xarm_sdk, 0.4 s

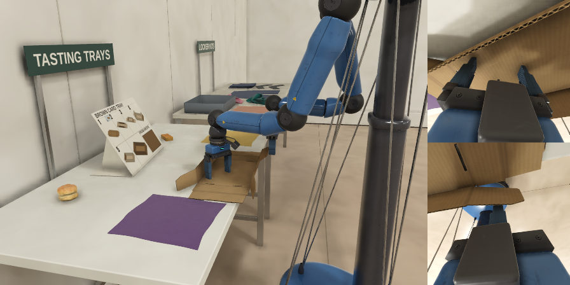R 307 -199 38, 0 0 -100, 5 -100 0, 0. L 492 47 15, 1 0 -100, -53 -85 0, 94. Base. Camera 114 1313 531, 28 -92 -28, -96 -29 -2
right.set_servo_cartesian([306.9, -198.9, 37.6, 179.9, -0.2, 2.6])
right.set_gripper_position(0)
left.set_servo_cartesian([492.1, 47.2, 14.8, -180.0, -0.4, -32.2])
left.set_gripper_position(850)
base.move(0.0, 0.0, 0.0)

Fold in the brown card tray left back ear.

right.set_servo_cartesian([334.4, -211.7, 36.6, 179.8, -0.1, 2.7])
left.set_servo_cartesian([489.5, 48.6, 2.7, -180.1, -0.1, -32.6])
base.move(0.1, 0.0, 0.0)
